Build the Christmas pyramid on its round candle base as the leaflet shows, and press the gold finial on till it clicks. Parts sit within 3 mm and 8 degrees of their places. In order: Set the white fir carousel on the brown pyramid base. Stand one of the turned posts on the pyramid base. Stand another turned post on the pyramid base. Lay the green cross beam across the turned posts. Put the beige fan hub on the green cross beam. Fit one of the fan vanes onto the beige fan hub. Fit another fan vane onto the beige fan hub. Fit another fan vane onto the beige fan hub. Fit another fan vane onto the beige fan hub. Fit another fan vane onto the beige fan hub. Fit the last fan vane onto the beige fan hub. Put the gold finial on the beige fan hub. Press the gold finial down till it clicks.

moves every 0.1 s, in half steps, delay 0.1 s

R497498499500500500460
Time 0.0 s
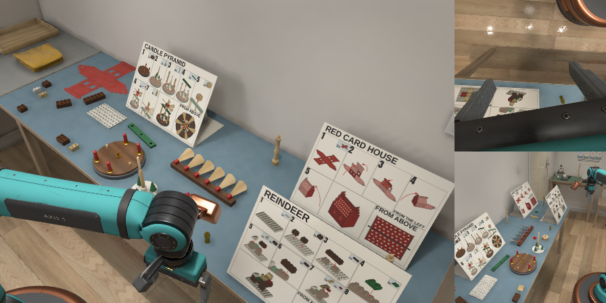C542 R475696359500600500408500540110

R496488501500500500460
R495476504500500500460
R487464527500500500460
R475462560500500500467
R460476600
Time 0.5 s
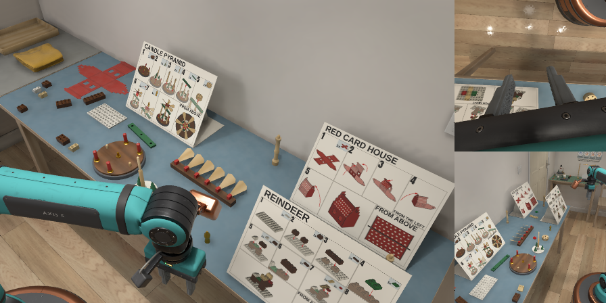C542 R474693361500600500408500540038

R446498630
R440518649
R436528656
R435532661
R435534661
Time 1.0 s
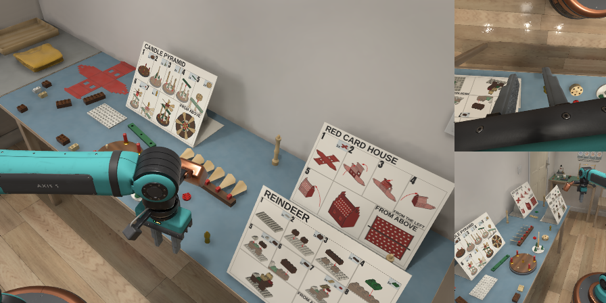C542 R465694387500600499408500540036

R436536663
R434536663
R434536663
R434536663
R434534663
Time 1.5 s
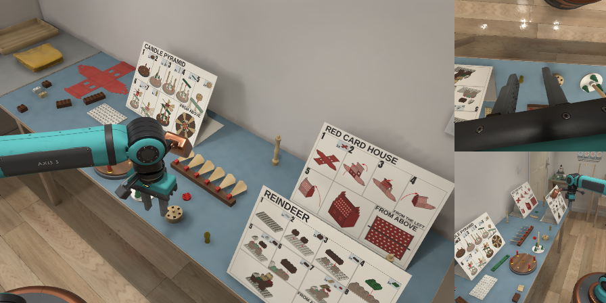C542 R454701419500600499408500540036

R434534663
R434534663
R436536663
R436536663
R436536663
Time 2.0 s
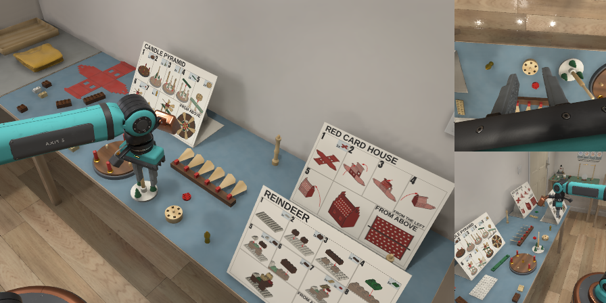C542 R442708450500600499408501540036

R434536663
R434536663
R437542654
R445550639
R458556605
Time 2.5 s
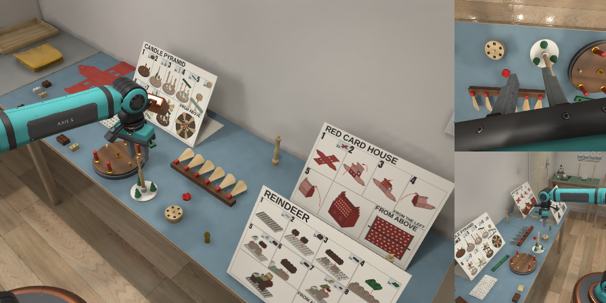C542 R430717484500600499408501540036

R473554567
R485542532
R493524513
hold
hold
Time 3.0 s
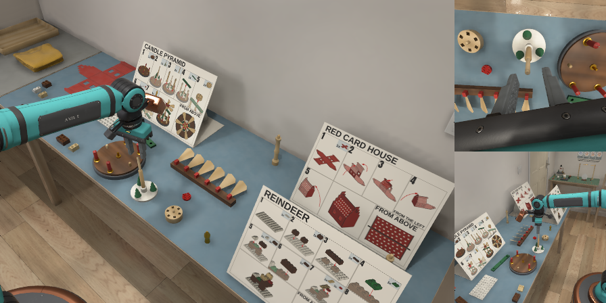C542 R426724492500600499408500540036

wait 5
R497496497
hold
hold
hold
R499500498
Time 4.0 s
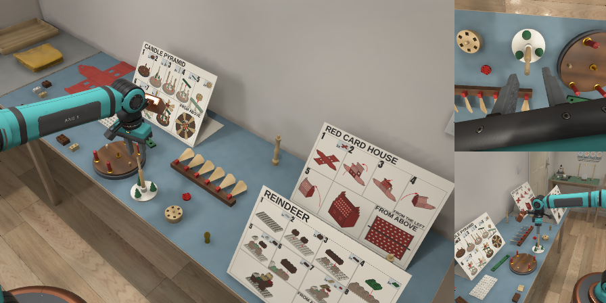C542 R426725492500600500408500540036

R500510494
R503526489
R503546489
R502562493
R499566496
R497558499
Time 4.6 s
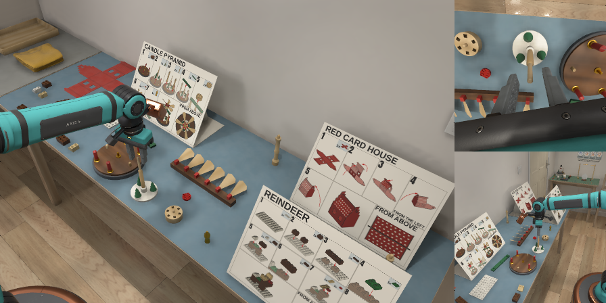C542 R427730491500600500408500540036

R497538499
R497520499501500497464
R499506498
hold
R499498498500500500500
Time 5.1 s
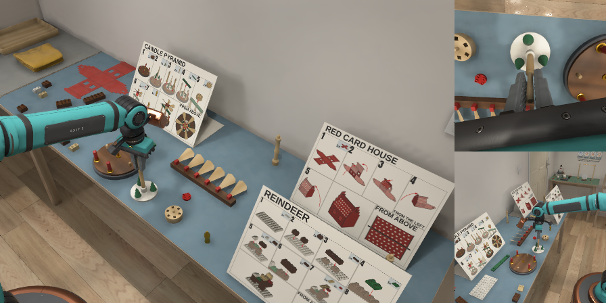C542 R427738491500600500408500540007

R497496499
R498484501
R495468504
R483442520500504500500
R466422540500508500500
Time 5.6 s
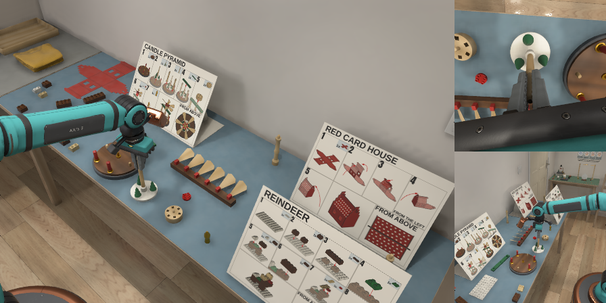C542 R427737491500600500408500540007

R444410568500512500500
R426408592500514500500
R413414609500518500500
R405422618500520500500
R402430623502520499500
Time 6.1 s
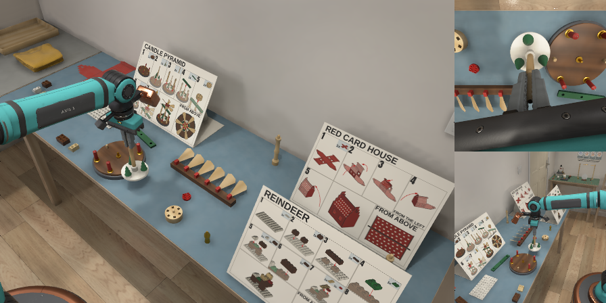C542 R417722504501600499412501547007

R400442623503520501500
R408472615503520501500
R420504598501516502500
R446528567501512502500
R468536539
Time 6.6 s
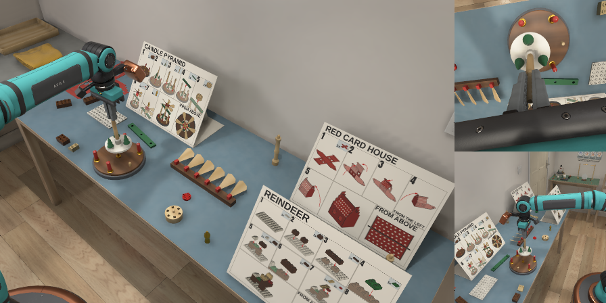C542 R398713529501600500419501559007

R486528515
hold
hold
hold
hold
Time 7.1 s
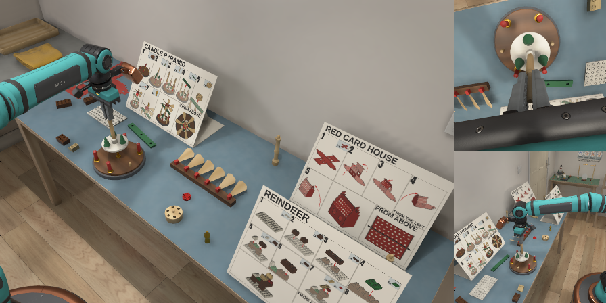C542 R396718532500600500420500560007

R503506491
R508514485
R507532483
R507544487
R502548493499500498500
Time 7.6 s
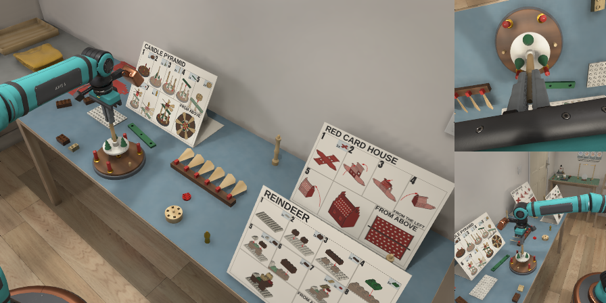C542 R397722530500600500420500560007

R501540496
R499534496
R499526496
R499524498
R499522498
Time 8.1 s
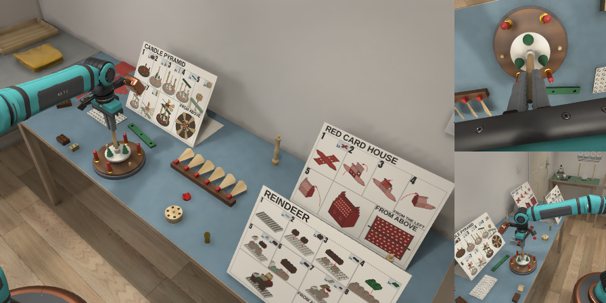C542 R397729530500600500420500560007

R499514498
hold
hold
hold
R499498498500500500519
hold
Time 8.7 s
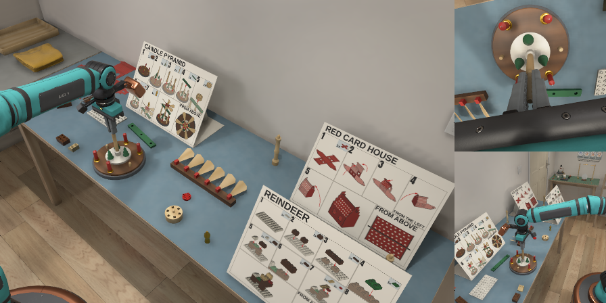C542 R397731530500600500420500560007

hold
hold
R499496498
R499484498
R501464497500498500500
R504428499500496500500
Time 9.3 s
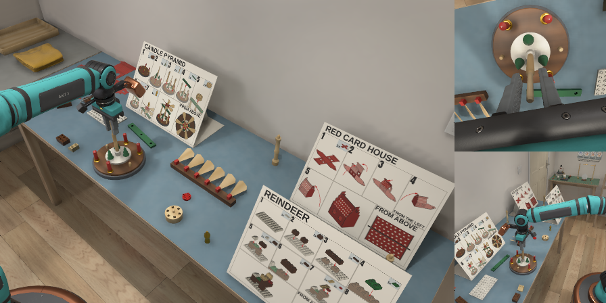C542 R397730530500600500420500560026

R516400499500492500500
R558404499496474501500
R607428500495452504522
R647464500491434505500
R670488499490426503500
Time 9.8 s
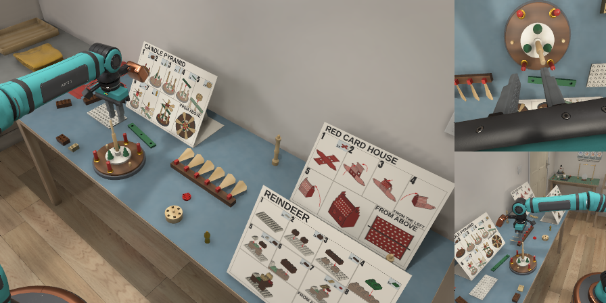C542 R409715530499600498410500543048

R678502499489422504500
R682508498490420501500
R682510498489420499500
R682510498489420497500
R682510500489420497500
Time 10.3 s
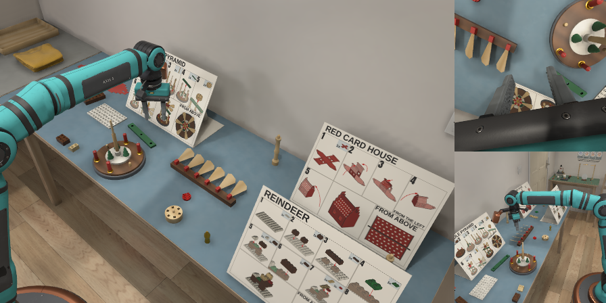C542 R441716530500600491400500497048

R684510499488420495500
R685510501488420495500
R683510502489420493500
R683510502491420492500
R683510502491420490500
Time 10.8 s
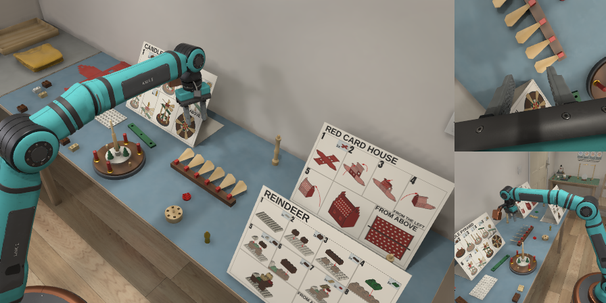C542 R476718530509599487416500446048

R683510503493420490500
R684508505493420490500
R682508506495420489500
R682508506494420487500
R683508508496420487500
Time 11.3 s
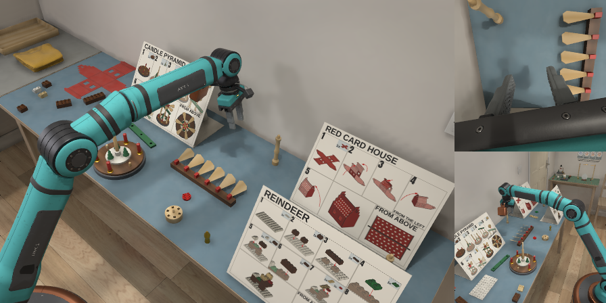C542 R512721530520597490456500410048

R681510509498420486500
R664520509498428488500
R640530506500438487500
R596538506500456492500
R555540502500474494500
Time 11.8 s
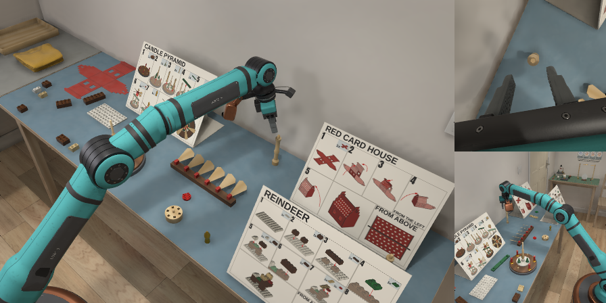C542 R544725531529596501503500400048

R521528502
R506516500
hold
hold
hold
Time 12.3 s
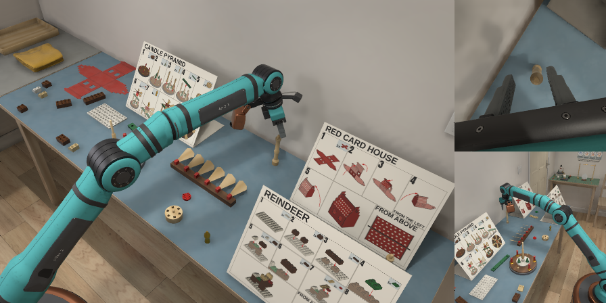C542 R549730532531595503511500401048

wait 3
R496494499
hold
hold
R491502492
R488510487
R487528485
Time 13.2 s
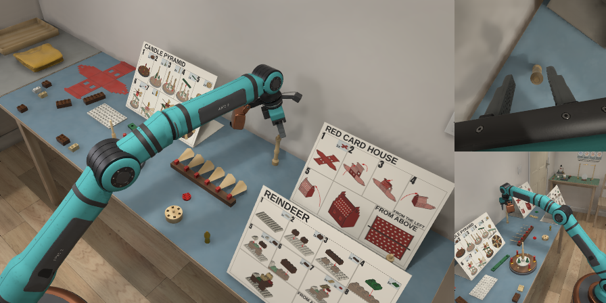C542 R549730532531595503511500401048

R490542487
R494548494
R496542495
R495526497
R497512499502500499460
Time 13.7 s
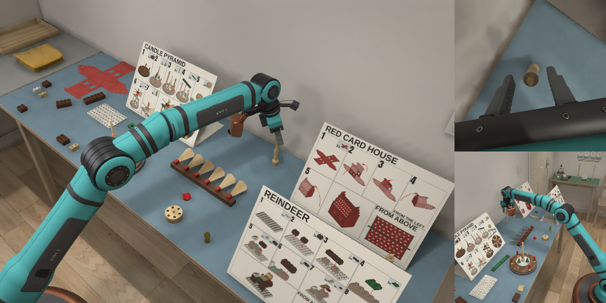C542 R548738530531595503511500401048

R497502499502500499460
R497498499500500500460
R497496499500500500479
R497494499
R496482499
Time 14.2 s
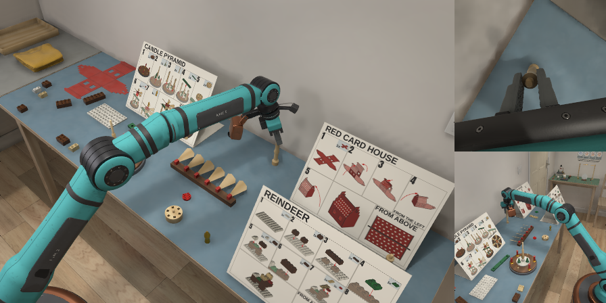C542 R548739530531595503511500401020

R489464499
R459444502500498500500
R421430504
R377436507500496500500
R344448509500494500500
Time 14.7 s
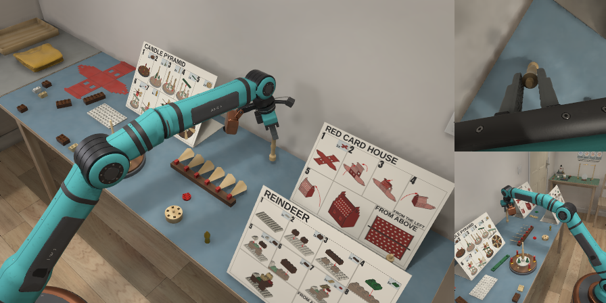C542 R541732530531595504512500401021

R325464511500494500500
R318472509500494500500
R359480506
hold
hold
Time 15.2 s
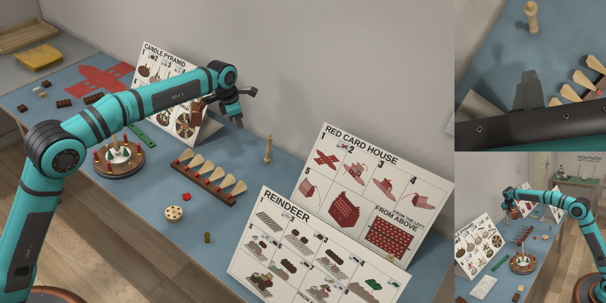C542 R511726532532595505515500401000

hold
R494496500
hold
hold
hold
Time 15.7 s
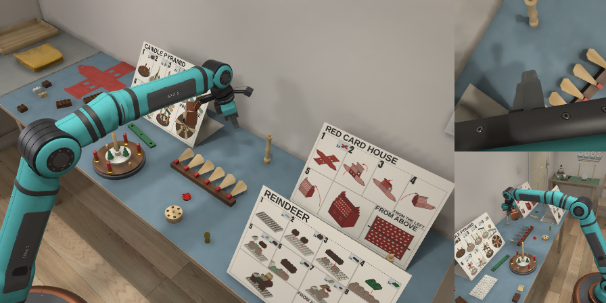C542 R508726533531595505515500401000

hold
R502486499500500500540
R510478499501500502540
R535478498499502504540
R566488496499502509523
R599504496498504513500
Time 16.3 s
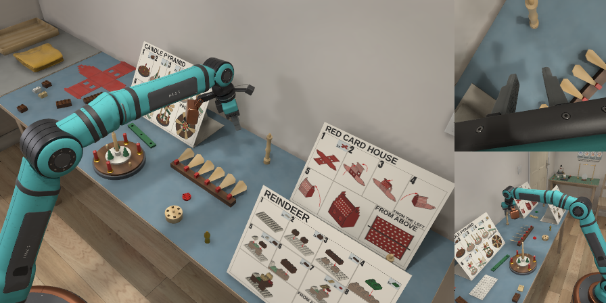C542 R510724533530595505515500401043

R622516495497506518500
R623522497497506518500
R610524497498504515500
R579526496499502511500
R547526496
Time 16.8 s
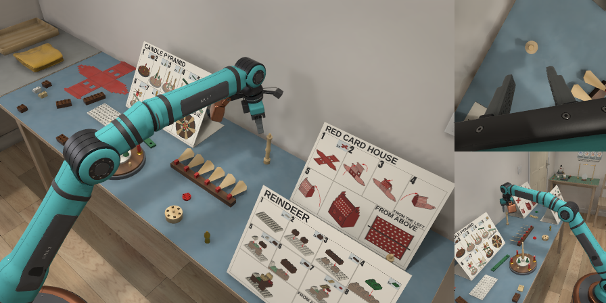C542 R533727532519598503512500401048

R520520498
R506510498
hold
hold
hold
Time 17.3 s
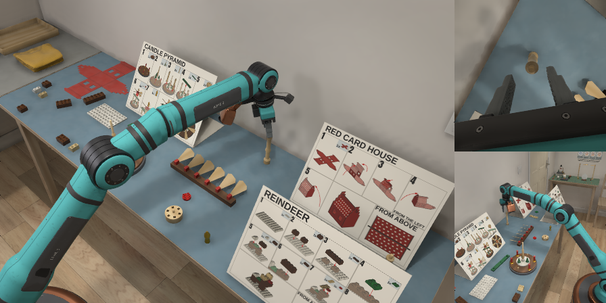C542 R537730532517598502512500401048

hold
R506504498500502500500
R511512496
R513530496
R509542495
R503544497
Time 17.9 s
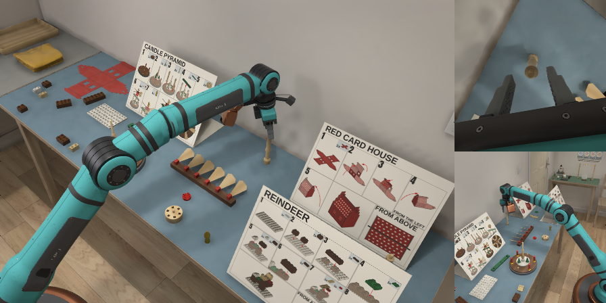C542 R539732531517598502511500401048

R499540498
R497524499
R497512499499500498460
R497502499499500498460
R497498499500500500460
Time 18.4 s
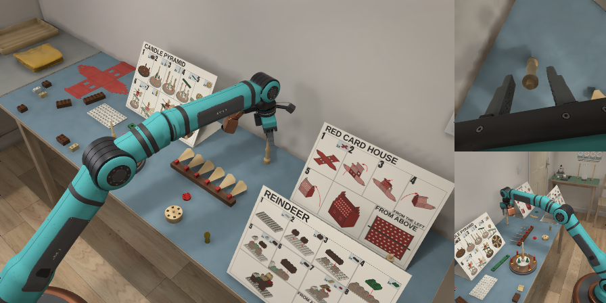C542 R540740531517598502511500401042

R497496499500500500479
R497494499
R496482499
R489466499
R463444501500496500500
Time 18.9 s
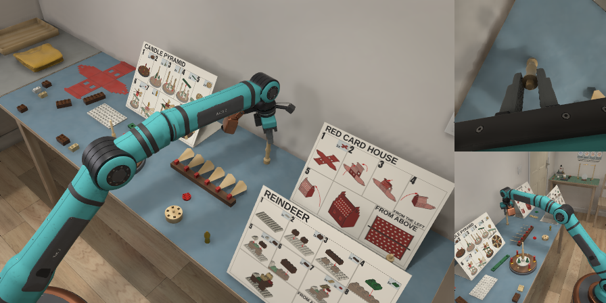C542 R540740531517598502511500401020

R430432503500492500500
R389436505500488500500
R356450507500486500500
R333464508500484500500
R325472509500482500500
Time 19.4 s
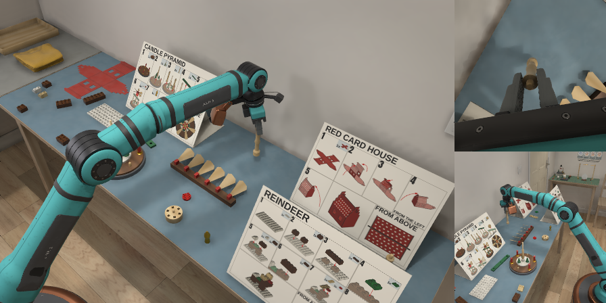C542 R523729533518598503517500401020

R320474508501482502500
R320476508501482502500
R320476508501482502500
R320474508499482503500
R321474510498482501500
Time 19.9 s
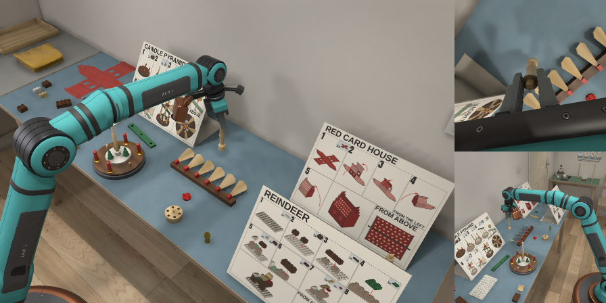C542 R492725535518598505527500404020

R321474510498482501500
R320476508501482502500
R320476508501482502500
R320476508501482502500
R321476510501482502500
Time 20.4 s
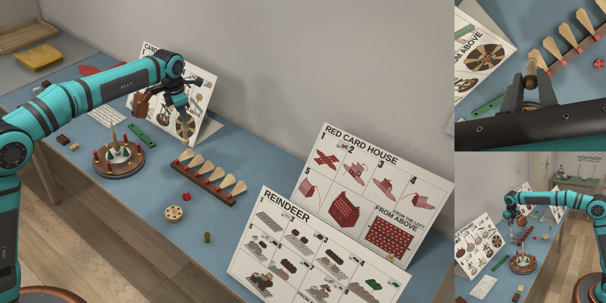C542 R458721537517598506539499408020

R321474510501482502500
R321474510501482502500
R321476510501482502500
R321476510500482500500
R323476509500482500500
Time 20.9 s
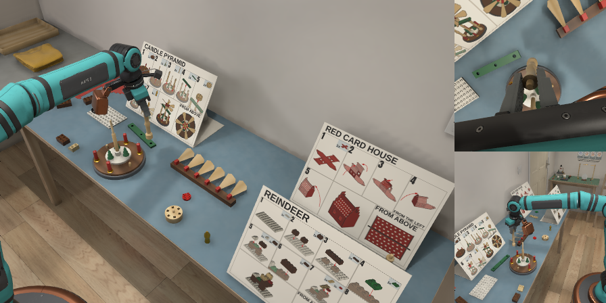C542 R424717540516598509549500413020

R325478509500482500500
R337488507501482502500
R356504507501484502500
R397520505
R438532503
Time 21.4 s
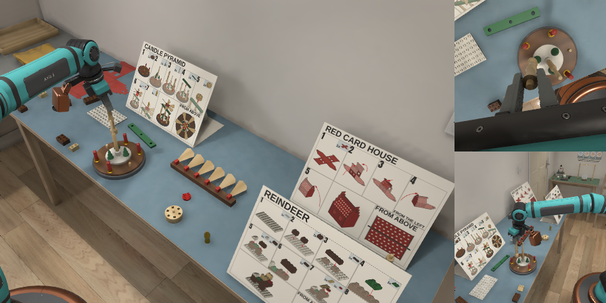C542 R392714542515598510559499419020

R473526500
R491516499
R497504499
R499500498500498500500
hold
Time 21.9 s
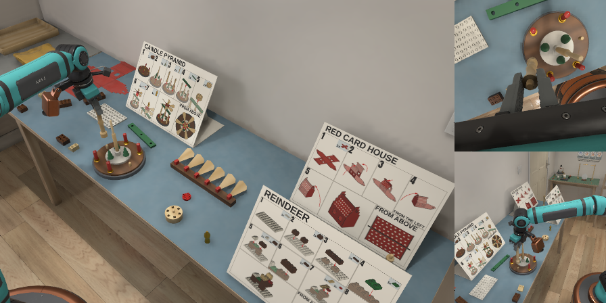C542 R384719543514598511561500421020

hold
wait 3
R501498497
R503498497
hold
hold
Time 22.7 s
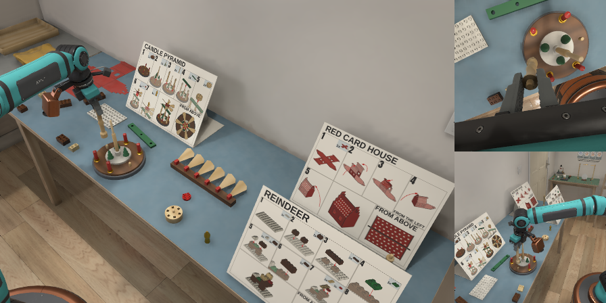C542 R384719542514598511562500421020

hold
hold
R499514498
R499530498
R499552498
R501562497
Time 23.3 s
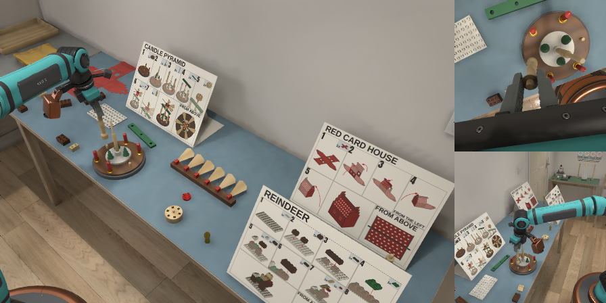C542 R384722542514598511562500421020

R501558497
R499548498
R499536498
R499528498
R499520498
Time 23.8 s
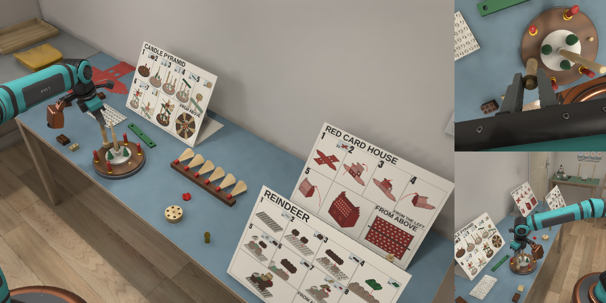C542 R384732542514598511562500421020

hold
hold
hold
hold
R499498498500500500519
hold
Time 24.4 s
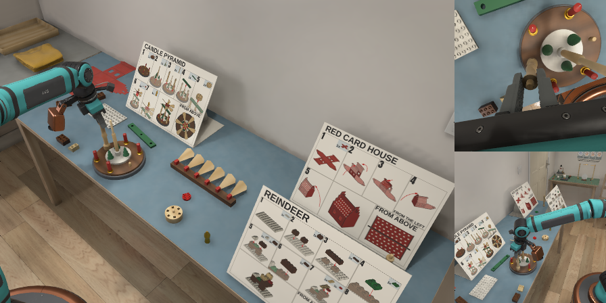C542 R384734542514598511562500421020

hold
hold
R501490497
R501478497
R492464488
R477450472
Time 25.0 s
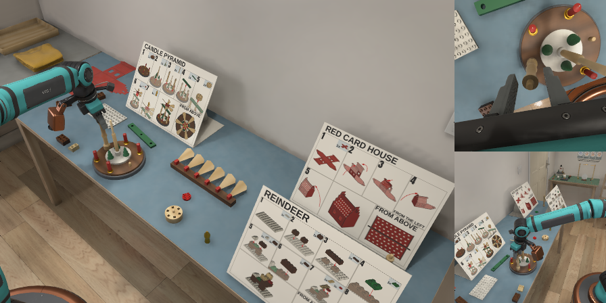C542 R384733542514598511562499421039

R459450448
R442458428
R441476426
R452494442
R471506461
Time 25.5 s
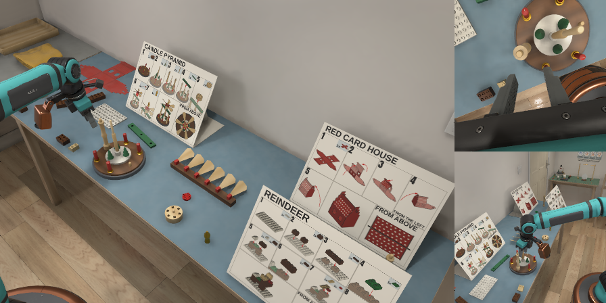C542 R376725532515598511562500421039

hold
hold
hold
hold
hold
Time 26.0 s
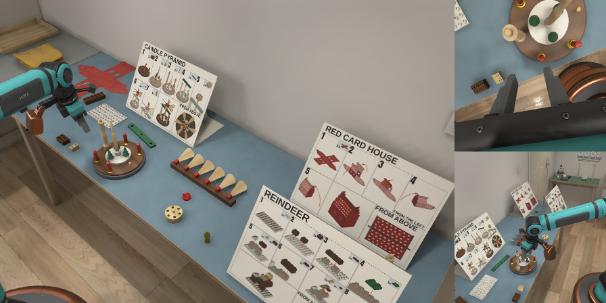C542 R373726529514598511562500421039

B499497500
B497490500
B493478500
B490467500
B487456500
B484448500
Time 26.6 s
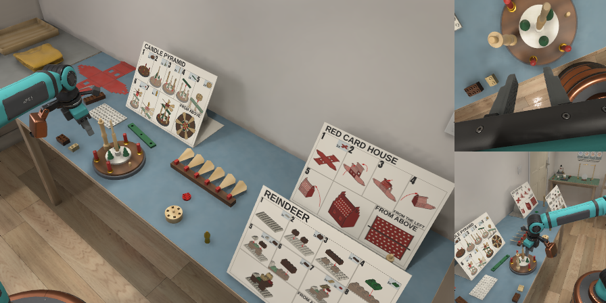C542 R379726524514598511562499421039

B482441500
B481436500
B480434500
B480434500
B481437500
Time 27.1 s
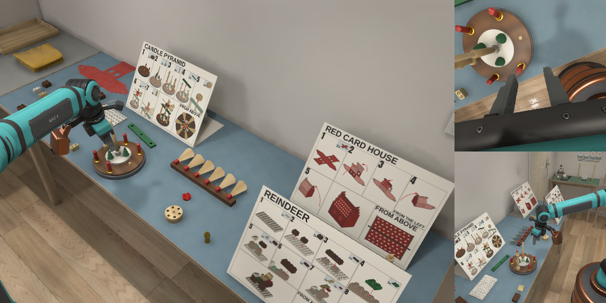C542 R404726503514598511562499421039

B483441500
B484448500
B487457500
B490467500
B493478500
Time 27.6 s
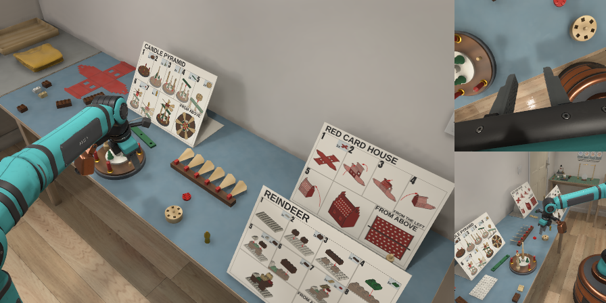C542 R428726482514598511562500421039

hold
R496498499
hold
hold
hold
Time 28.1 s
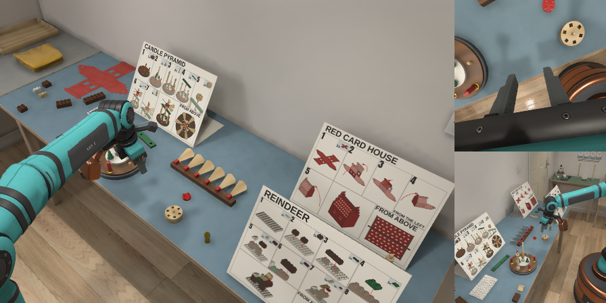C542 R430727480514598511562500421039

R503482497500500500508
R511466495500502500500
R537444484500506500500
R570430470499512503500
R612432455499518503500
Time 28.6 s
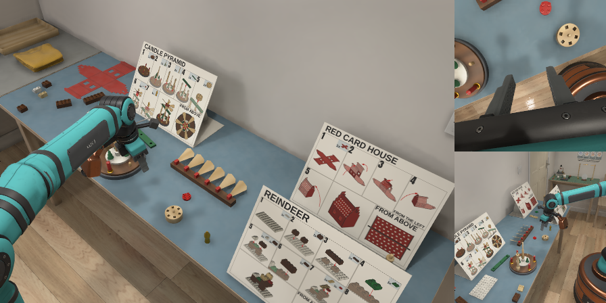C542 R433722479514598510561499420047

R641442441497524503500
R658452436499526503500
R665458432499528503500
R667458431499530503500
R669458430497530503500
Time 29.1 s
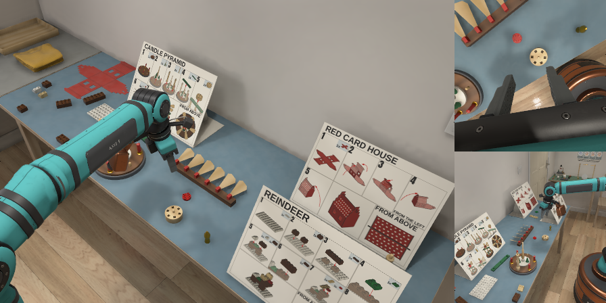C542 R460711468513599507548500412047

R669458430497530503500
R669458430497528503500
R669460430497530503500
R670460432499528503500
R669460430499530503500
